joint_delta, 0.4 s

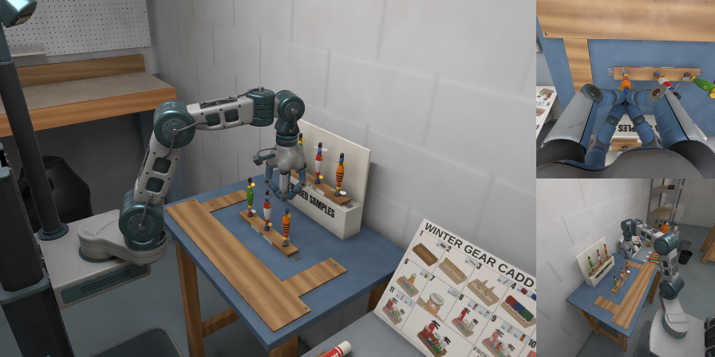R joints 61 -41 16 77 -3 87 -64, 513 -277 205, 0 0 -100, 68 73 0, 8, tips 0 -14 157, 14 0 157, 0 13 157, -14 0 157. Torso joints 550. Base. Camera -91 -1057 784, 50 72 -47, 82 -57 1

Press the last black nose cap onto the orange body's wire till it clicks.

R477524515471488514521492t500504498i494500497m500494497r507500497
